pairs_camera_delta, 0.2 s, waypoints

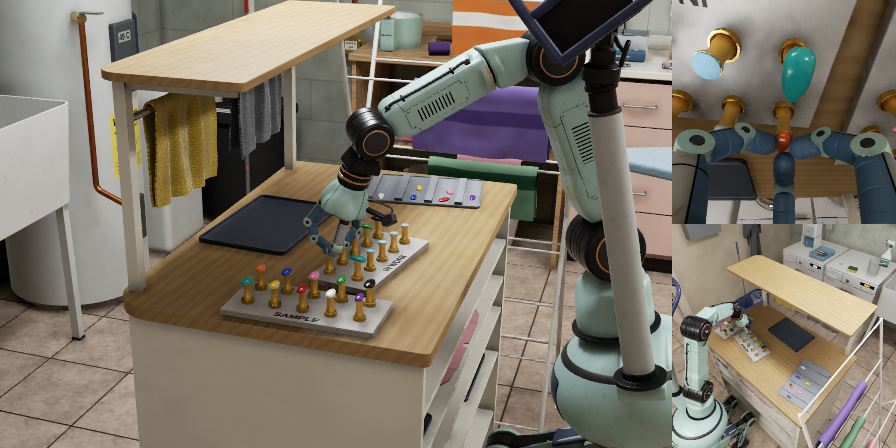R -16 51 1795, -31 84 45, -76 7 -65, 9, tips 0 -15 133, 10 9 132, -8 5 129. Base. Camera 1600, 0 -93 -36

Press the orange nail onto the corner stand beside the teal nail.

position x=+0 y=-1 z=+0 grip=-9 thumb thumb_x=+0 thumb_y=+5 thumb_z=-3 index index_x=-2 index_y=-6 index_z=-2 middle middle_x=+0 middle_y=+0 middle_z=+0
